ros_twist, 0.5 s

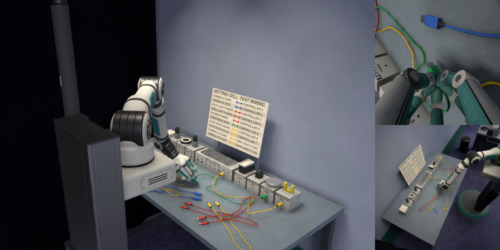R 567 297 865, 40 -51 -76, 37 85 -37, 7, tips 0 -11 146, 7 -2 144, 8 9 146, -8 9 146, -8 -3 144. Base. Camera -461 -951 1748, 58 74 -34, 78 -62 0

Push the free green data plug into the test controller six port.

twist: {linear: {x: -0.002, y: 0.000, z: 0.072}, angular: {x: 0.00, y: 0.00, z: 0.00}}
gripper: {position: 0.000}
thumb: {thumb_x: 0.000, thumb_y: -0.006, thumb_z: 0.004}
index: {index_x: 0.009, index_y: -0.004, index_z: 0.005}
middle: {middle_x: 0.005, middle_y: 0.007, middle_z: 0.005}
ring: {ring_x: -0.005, ring_y: 0.007, ring_z: 0.006}
little: {little_x: -0.008, little_y: -0.002, little_z: 0.006}
cmd_vel: {linear: {x: 0.000, y: 0.000}, angular: {z: 0.000}}
